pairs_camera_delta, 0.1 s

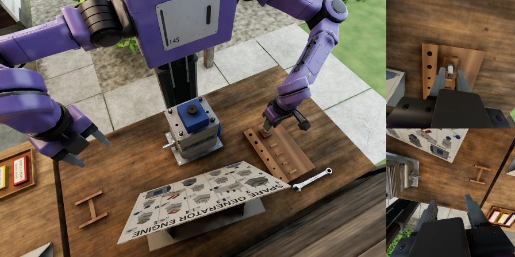R -243 52 449, 4 46 89, -65 69 -33, 60. L 300 -12 729, 4 46 89, 92 -37 15, 24. Base. Camera 1539, -4 -46 -89

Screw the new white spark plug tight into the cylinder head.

R: position x=+0 y=+0 z=+0 | L: position x=+0 y=+0 z=+0 grip=-4 | base forward=+0 left=+0 turn_left=+0.0
